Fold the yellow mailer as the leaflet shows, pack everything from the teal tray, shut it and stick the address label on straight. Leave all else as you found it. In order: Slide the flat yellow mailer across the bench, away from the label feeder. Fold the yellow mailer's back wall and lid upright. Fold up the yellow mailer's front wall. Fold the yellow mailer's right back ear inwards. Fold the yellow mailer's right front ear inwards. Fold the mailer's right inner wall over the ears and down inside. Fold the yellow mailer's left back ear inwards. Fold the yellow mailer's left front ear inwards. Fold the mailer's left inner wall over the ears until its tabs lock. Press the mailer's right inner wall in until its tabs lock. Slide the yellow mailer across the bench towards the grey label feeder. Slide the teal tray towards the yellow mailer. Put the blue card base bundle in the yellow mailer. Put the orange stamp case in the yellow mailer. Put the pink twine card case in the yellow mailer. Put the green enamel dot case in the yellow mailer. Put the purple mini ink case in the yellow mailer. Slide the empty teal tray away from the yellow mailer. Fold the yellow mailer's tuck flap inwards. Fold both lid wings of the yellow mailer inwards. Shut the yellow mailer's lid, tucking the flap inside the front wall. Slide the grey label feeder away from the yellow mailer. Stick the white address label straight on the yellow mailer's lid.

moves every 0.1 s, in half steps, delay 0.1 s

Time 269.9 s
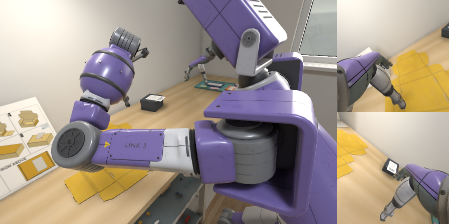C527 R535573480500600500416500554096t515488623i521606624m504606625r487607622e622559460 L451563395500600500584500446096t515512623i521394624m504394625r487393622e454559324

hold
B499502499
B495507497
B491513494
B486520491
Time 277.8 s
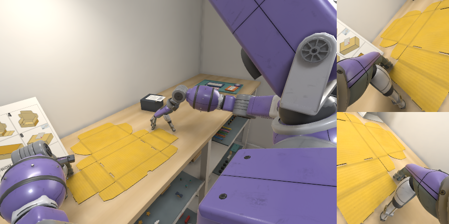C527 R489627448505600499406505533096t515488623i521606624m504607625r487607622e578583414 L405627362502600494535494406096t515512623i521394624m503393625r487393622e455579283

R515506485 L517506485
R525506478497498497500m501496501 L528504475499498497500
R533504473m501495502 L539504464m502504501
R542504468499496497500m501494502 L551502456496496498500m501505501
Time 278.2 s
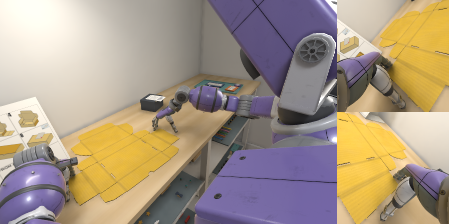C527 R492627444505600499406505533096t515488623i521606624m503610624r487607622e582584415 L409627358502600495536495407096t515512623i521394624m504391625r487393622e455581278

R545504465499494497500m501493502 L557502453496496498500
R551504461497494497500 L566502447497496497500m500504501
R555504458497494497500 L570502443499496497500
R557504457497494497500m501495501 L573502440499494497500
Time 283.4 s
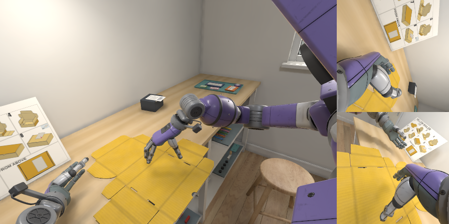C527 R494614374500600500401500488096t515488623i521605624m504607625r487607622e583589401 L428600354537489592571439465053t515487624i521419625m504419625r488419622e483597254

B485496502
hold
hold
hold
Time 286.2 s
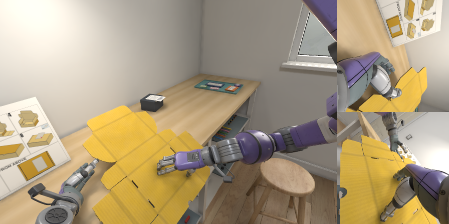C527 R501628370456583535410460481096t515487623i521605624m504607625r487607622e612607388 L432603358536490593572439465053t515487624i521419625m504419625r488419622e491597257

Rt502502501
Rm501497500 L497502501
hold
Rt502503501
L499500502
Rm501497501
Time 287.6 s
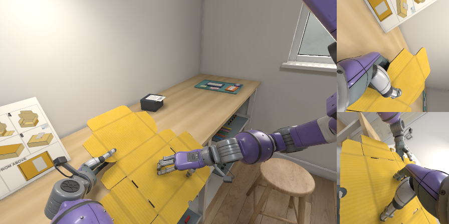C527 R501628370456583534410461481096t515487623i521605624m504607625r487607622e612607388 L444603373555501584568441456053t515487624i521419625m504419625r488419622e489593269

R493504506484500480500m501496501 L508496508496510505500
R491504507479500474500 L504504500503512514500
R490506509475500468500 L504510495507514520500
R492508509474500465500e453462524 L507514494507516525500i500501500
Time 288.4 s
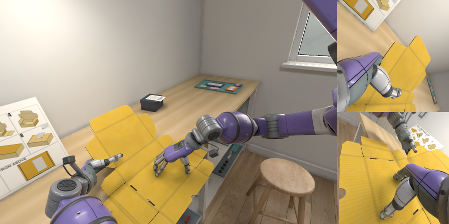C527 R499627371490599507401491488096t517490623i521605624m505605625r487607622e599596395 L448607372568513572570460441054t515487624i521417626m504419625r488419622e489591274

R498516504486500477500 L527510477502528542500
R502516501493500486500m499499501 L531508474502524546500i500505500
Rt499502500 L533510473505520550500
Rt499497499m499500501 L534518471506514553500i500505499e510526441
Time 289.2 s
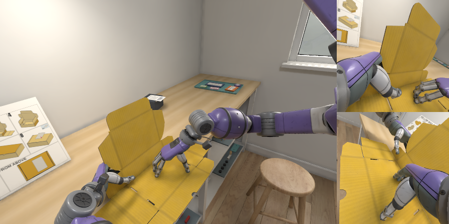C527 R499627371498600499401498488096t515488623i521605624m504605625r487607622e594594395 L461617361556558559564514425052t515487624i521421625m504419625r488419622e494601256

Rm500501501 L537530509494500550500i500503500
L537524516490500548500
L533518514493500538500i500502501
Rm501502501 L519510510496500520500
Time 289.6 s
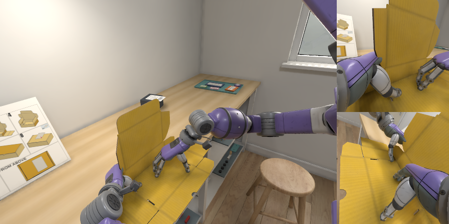C527 R499627371498600499401498488096t515488623i521605624m504605625r487607622e594594395 L467623362534575557557531424052t515487624i521421625m504419625r488419622e496603250

hold
Li500501500
hold
Rm500502501
Li500500499
hold
Rm500503501 Li500499500
hold
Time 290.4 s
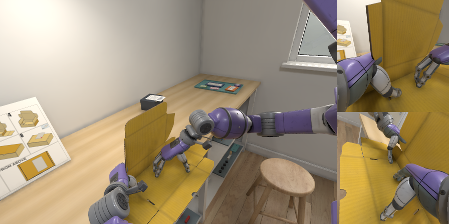C527 R499627371498600499401498488096t515488623i521605624m504606625r487607622e594594395 L467623362532576556556532424052t515487624i521421625m504419625r488419622e496603250

hold
hold
Li501500500
hold
hold
Rm501504500
hold
hold
Li499500500
Rm500504500
hold
hold
hold
hold
Rm500504501
Li501500500
hold
hold
hold
hold
hold
hold
hold
Li499500500
Rm500505500
hold
hold
hold
hold
Li501500500
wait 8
Li500501500
hold
hold
Rm501505500
hold
hold
hold
Li499500500
hold
Rm500505500
hold
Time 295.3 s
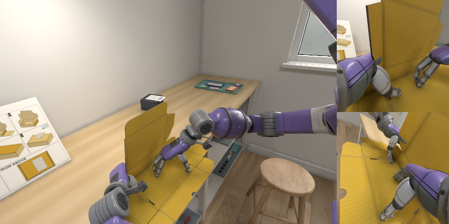C527 R499627372498600499401498488096t515488623i521605624m504606625r487607622e594594395 L467623362532576556556532424053t515487624i521419625m504419625r488419622e496603250

hold
Li501500500
hold
hold
hold
hold
hold
hold
hold
hold
hold
hold
hold
Li500499500
hold
hold
hold
hold
Li500501500
hold
hold
hold
Rm500506500
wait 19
L502500505t500503500i500497500m500497500r500496500
L504498506t500509500i500490500m500491500r500491500
L504496506t500514500i500482499m500486500r500486500
L504496506t500512500i500482499m500488500r500488500
L501500507i499487498
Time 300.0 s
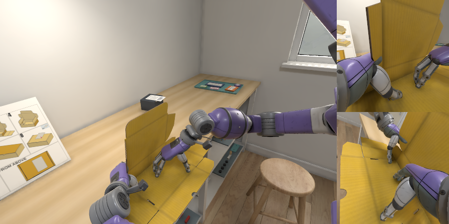C527 R499627372498600499401498488096t515488623i521605624m504606625r487607622e594594395 L468622363533576556556532424069t515495625i521410625m504411626r488411622e496603250

L502508505t500503500i499493499
L502518505i500499500
L500526504497500501500i501505501
Rm500505500 L500532504i501507501
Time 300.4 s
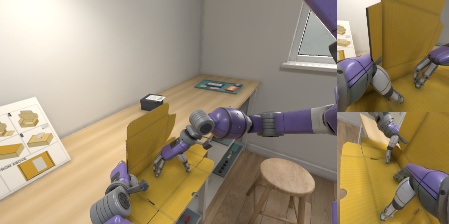C527 R499627371499600499401498488096t515488623i521605624m504607625r487607622e594594395 L468623363532576557556533424087t516502624i520396624m504404625r488404622e497603250

L502538505i500506501
Lt495500500
L506536507t493501500
L508534508t491501499
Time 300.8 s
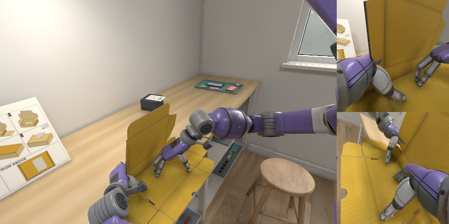C527 R500627371499600499401498488096t515488623i521605624m503607625r487607622e594594395 L467624362533577555556531423082t521501625i521404625m504404625r488404622e496603251

Lt489502499
Lt488502499
Lt487502499
Rm501504501 Lt486503499
Lt485503499
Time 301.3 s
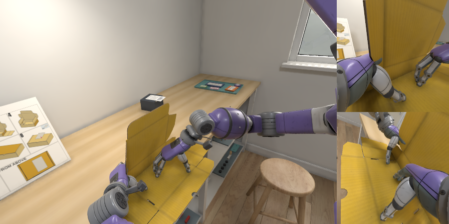C527 R500627371499600499401498488096t515488623i521605624m503607625r487607622e594594395 L467624362534577554556530423082t521501624i521404625m504404625r488404622e496603251

Rm501503501 Lt484503499
Lt483503499
Lt483503498
Rm501503500 Lt482503497
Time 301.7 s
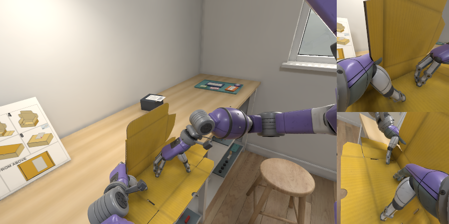C527 R500627371498600499401498488096t515488623i521605624m504607626r487607622e594594395 L467624363534577555556530423082t519501625i521404625m504404625r488404622e496603251

Lt481504497
hold
Rm502503500 Lt480503497
Lt480504497
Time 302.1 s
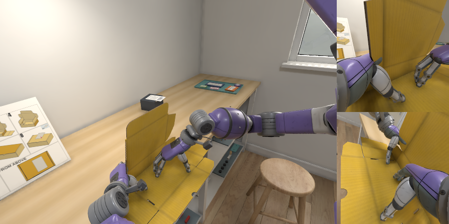C527 R500627371498600499401498488096t515488623i521605624m504607625r487607622e594594395 L467624363534576555556530423082t518501625i521404625m504404625r488404622e496603251

Rm502502500 Lt479504496
hold
Rm501502500 Lt478504496
hold
Rm501501501 Lt478503496
Rm501501501 Lt477503496
hold
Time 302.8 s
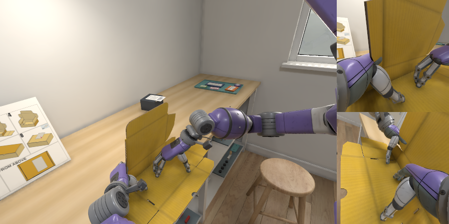C527 R500627372499600499401499488096t515488623i521605624m504607625r487607622e594594395 L467624363534576555557530423083t518502624i521404625m504404625r488404622e496603251

Lt477503496
Rm501500501 Lt476503496
hold
Lt475503496
hold
Lt475503495
hold
Rm501500502
Rm501499502 Lt475504495
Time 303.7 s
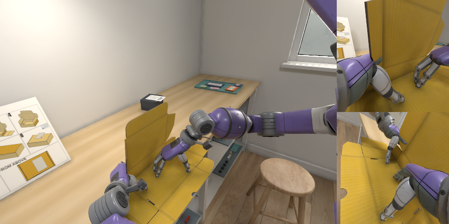C527 R500627372499600499401498488096t515488623i521605624m504607625r487607622e594594395 L468623363535576555557530423083t516502624i521404625m504404625r488404622e496603252

hold
hold
Lt476504495
Lt476503495
hold
Rm501499501
hold
Lt476502496
hold
Lt476501496
hold
Rm501499500
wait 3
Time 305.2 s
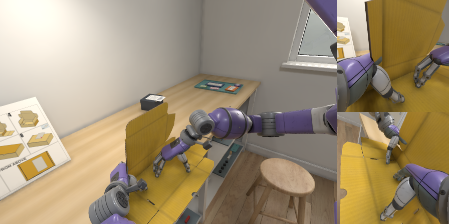C527 R500627371499600499401499488096t515488623i521605624m504607624r487607622e594594395 L468623363535576555557530423082t516502624i521404625m504404625r488404622e496603251

hold
Rm501498502 Lt476502496
Lt477502496
hold
hold
hold
hold
hold
Rm501498502 Lt478502496
hold
Lt478503496
hold
Rm501498501
Lt478502497
hold
hold
Lt478502496
hold
Lt478502496
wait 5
Lt479502497
hold
Rm501498501
hold
hold
hold
Lt479503496
hold
hold
hold
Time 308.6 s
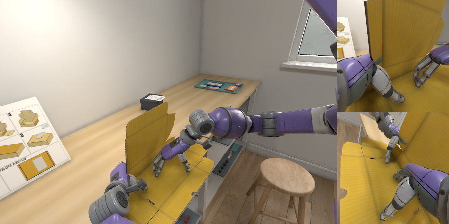C527 R499627371499600499401498488096t515488623i521605624m504607625r487607622e594594395 L468624363534576555557530423083t517502624i521404625m504404625r488404622e496603251

Rm501497501
Lt478502497
L503530503t478501497
L503518503
L502506505
L500496504
R502516501 L495492507
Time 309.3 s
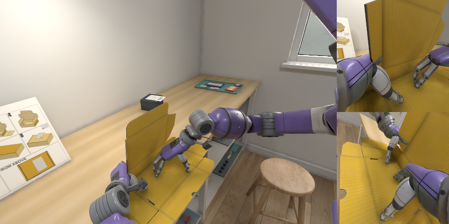C527 R499627372499600499401498488096t515488623i521605624m504606625r487607622e594594395 L468623363534576555557530423082t511502624i521404625m504404625r488404622e496603251

L486496513t487501497
L482502516t493501498
Rm501499502 L488510512t497499500
L492518508t501499501
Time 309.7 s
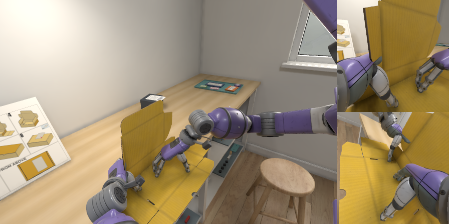C527 R499627372499600499401499488096t515488623i521605624m504606625r487607622e594594395 L465621365533576556556531423085t501504622i521404625m504404625r488404622e495602253

L496530505t504497502
L499540506t506496502
L504548506t506495502
Rm501499501 L508550508t505494502
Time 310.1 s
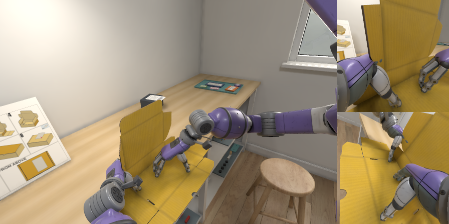C527 R499627371499600499401499488096t515488623i521605624m504606625r487607622e594594395 L464622365533577555556531423087t508506623i521404625m504404625r488404622e495602254

Rm501499501 L511550509t504493501
hold
Lt499495501
hold
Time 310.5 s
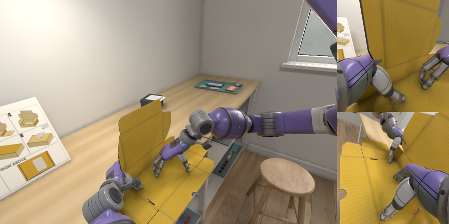C527 R499627371499600499401498488096t515488623i521605624m504606625r487607622e594594395 L464624364534577553555530422081t520501625i521404625m504404625r488404622e495602255

Rm501500501 Lt492498500
Lt490499500
Lt489500499
Lt487500499
Lt486501499
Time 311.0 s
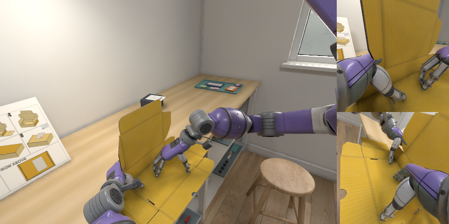C527 R499627371499600499401498488096t515488623i521605624m504606625r487607622e594594395 L464624365534577554556530423080t521500625i521404625m504404625r488404622e495602255

Lt485501499
Lt484501499
L508534508t483502499
Lt482502498
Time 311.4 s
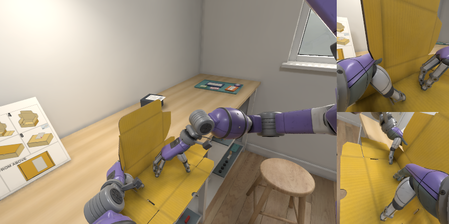C527 R499627371499600499401499488096t515488623i521605624m504606625r487607622e594594395 L464624365534577555556530423081t520500625i521404625m504404625r488404622e495602255

Lt482502498
Lt482503498
Lt481503498
hold
Lt481504497
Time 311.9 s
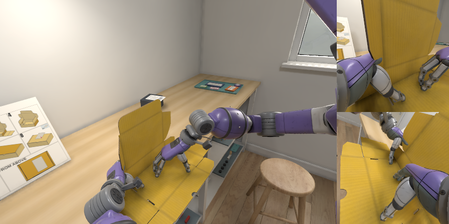C527 R499627371499600499401498488096t515488623i521605624m504606625r487607622e594594395 L464624365534576555556530423081t519500625i521404625m504404625r488404622e495602255

Lt481504497
R502514501t500508502i500498501m501497501r500498500 Lt480504497
R510492491497502492500t500513502i500493501m500492500r500492500 Lt480504497
R521468481491504492500t500516501i500489501m500488500r500488500
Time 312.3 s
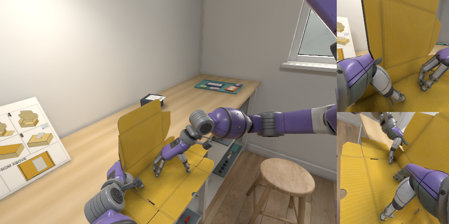C527 R500627371499600499401499488096t515491624i521604625m504607625r488605622e594594395 L464624365534576555556530423082t519501625i521404625m504404625r488404622e495602255

R528460464471516496500i500487500m500489500r500488500 Lt479504497
R536472452451530499500t500503500i500490500m500489500r500490500
R539488445438538498500t500502500i500496500m500495500r500495500 Lt479504496
R537494444435540499500i500498500m500495500r500496500 Lt479505496
